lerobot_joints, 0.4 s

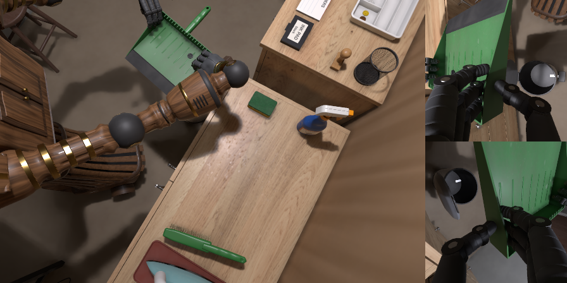R joints 57 -16 40 33 -105 -101, 641 76 901, -30 60 -75, -41 62 66, 2, tips 0 -9 144, 23 10 147, 0 11 148, -23 13 147. L joints 16 40 100 85 -101 -44, 506 292 910, 3 -67 -74, -42 66 -62, 0, tips 0 7 142, 23 -17 147, 0 -10 147, -23 -4 146. Torso joints 710. Camera 567 -364 1740, 4 19 -98, 97 -26 -1
{"right_j1.pos": 56.6, "right_j2.pos": -15.8, "right_j3.pos": 40.5, "right_j4.pos": 33.4, "right_j5.pos": -105.5, "right_j6.pos": -100.8, "right_grip.pos": 1, "right_thumb_x.pos": 0.0, "right_thumb_y.pos": -8.6, "right_thumb_z.pos": 143.7, "right_index_x.pos": 23.0, "right_index_y.pos": 10.2, "right_index_z.pos": 146.8, "right_middle_x.pos": 0.0, "right_middle_y.pos": 10.9, "right_middle_z.pos": 147.6, "right_ring_x.pos": -23.0, "right_ring_y.pos": 13.0, "right_ring_z.pos": 146.9, "left_j1.pos": 16.2, "left_j2.pos": 40.0, "left_j3.pos": 100.0, "left_j4.pos": 85.1, "left_j5.pos": -101.2, "left_j6.pos": -43.9, "left_grip.pos": 0, "left_thumb_x.pos": 0.0, "left_thumb_y.pos": 7.0, "left_thumb_z.pos": 142.0, "left_index_x.pos": 23.0, "left_index_y.pos": -17.2, "left_index_z.pos": 146.5, "left_middle_x.pos": 0.0, "left_middle_y.pos": -9.9, "left_middle_z.pos": 146.7, "left_ring_x.pos": -23.0, "left_ring_y.pos": -3.6, "left_ring_z.pos": 146.0, "t1.pos": 709.5}

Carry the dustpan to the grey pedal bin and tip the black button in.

{"right_j1.pos": 56.6, "right_j2.pos": -15.7, "right_j3.pos": 40.3, "right_j4.pos": 33.7, "right_j5.pos": -105.5, "right_j6.pos": -100.7, "right_grip.pos": 27, "right_thumb_x.pos": 0.0, "right_thumb_y.pos": -29.6, "right_thumb_z.pos": 144.8, "right_index_x.pos": 23.0, "right_index_y.pos": 23.8, "right_index_z.pos": 146.5, "right_middle_x.pos": 0.0, "right_middle_y.pos": 24.6, "right_middle_z.pos": 146.3, "right_ring_x.pos": -23.0, "right_ring_y.pos": 25.6, "right_ring_z.pos": 146.5, "left_j1.pos": 15.9, "left_j2.pos": 40.2, "left_j3.pos": 99.9, "left_j4.pos": 85.9, "left_j5.pos": -100.5, "left_j6.pos": -44.4, "left_grip.pos": 0, "left_thumb_x.pos": 0.0, "left_thumb_y.pos": -13.0, "left_thumb_z.pos": 131.0, "left_index_x.pos": 23.0, "left_index_y.pos": -2.3, "left_index_z.pos": 140.4, "left_middle_x.pos": 0.0, "left_middle_y.pos": 8.1, "left_middle_z.pos": 137.7, "left_ring_x.pos": -23.0, "left_ring_y.pos": 11.2, "left_ring_z.pos": 138.7, "t1.pos": 709.6}
